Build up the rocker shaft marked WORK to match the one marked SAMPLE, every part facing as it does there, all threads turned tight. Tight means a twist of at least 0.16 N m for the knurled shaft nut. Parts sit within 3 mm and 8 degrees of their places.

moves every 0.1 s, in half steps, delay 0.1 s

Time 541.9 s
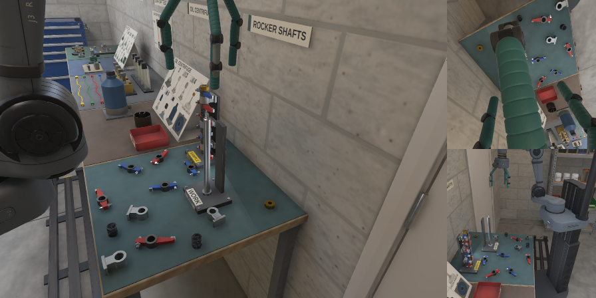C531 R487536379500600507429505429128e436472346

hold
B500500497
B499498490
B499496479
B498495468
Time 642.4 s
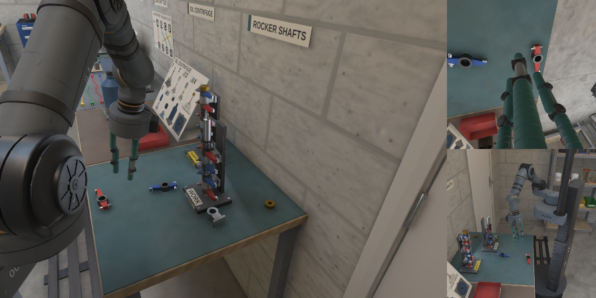C531 R426618411481598504464497407041e441504366

R427568488493512478500
R443552492496510483500
R460536494498506487500
R481516497
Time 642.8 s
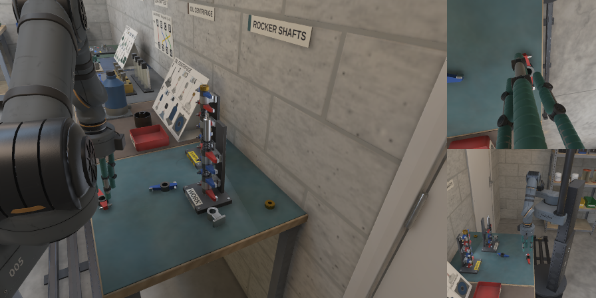C531 R410633409497600500455499411041e423512374

R496504499
hold
hold
R501520499500500500496
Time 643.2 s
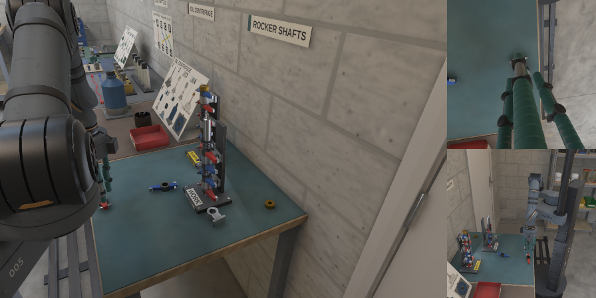C531 R408635408500600500455500411041e420514375

R501540499
R503546500
R501540501
R500530500
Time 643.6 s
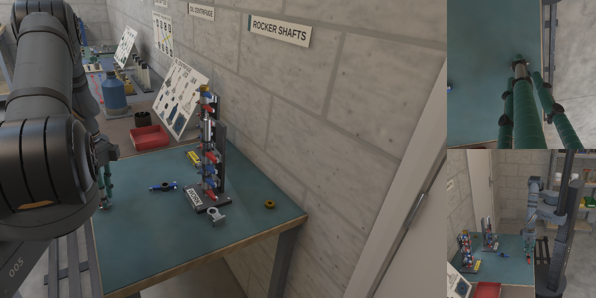C531 R408641408500600500455500411037e420519377

R500518500
hold
hold
hold
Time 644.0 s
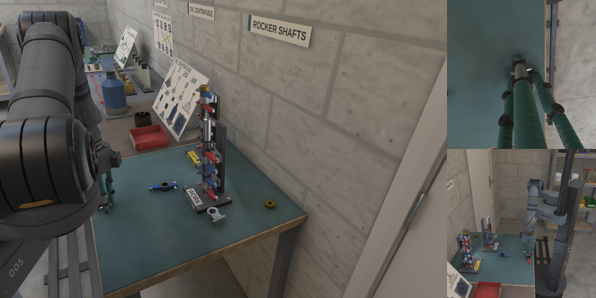C531 R408646408500600500455500411037e419522378

R500500500500498500464
hold
R500500500500500500500
hold
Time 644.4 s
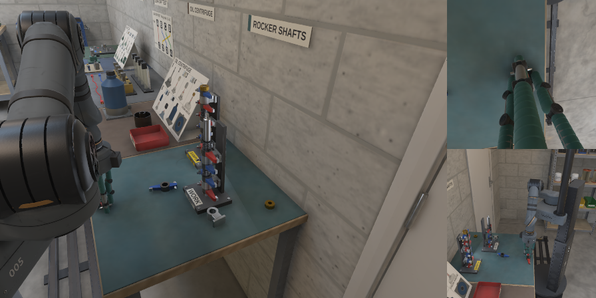C531 R408646408500600500455500411030e419522378

hold
hold
R500488500
R500466500500498500500
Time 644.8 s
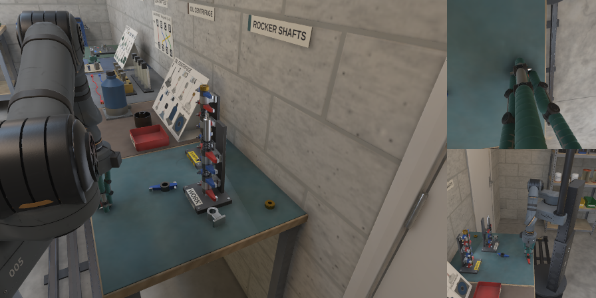C531 R408646408500600500455500411024e419522378

R504436501504484498500
R514412502508464497500
R529402504511448497500
R539406508511440494500
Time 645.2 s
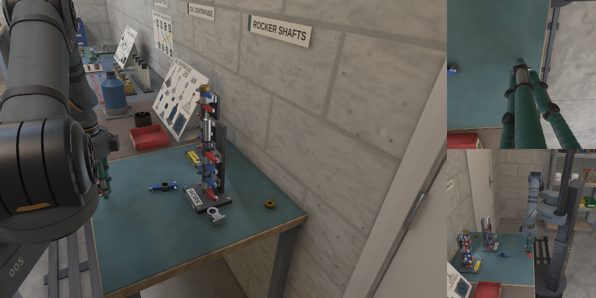C531 R411631408501600504473505404024e421512373

R542414511511438491500
R545420513509436490500
R546422515508434488500
R546428515506434487500
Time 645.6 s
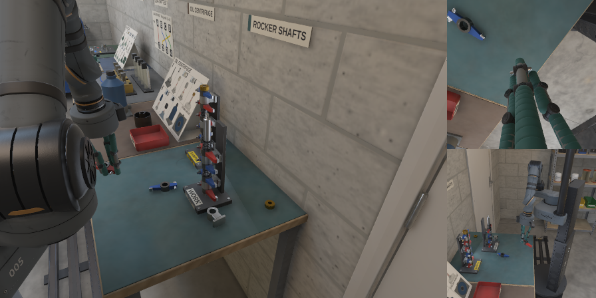C531 R420612411503599513520512403024e428497363

R548430516506432487500
R546434517505434486500
R546436517503434484500
R549438517501432484500
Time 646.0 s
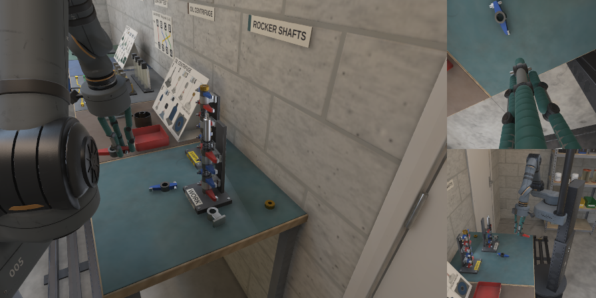C531 R430597414505598520566512426024e435487356

R552440517499432486500
R552442520496432486500
R553444521495432485500
R556446521494432486500
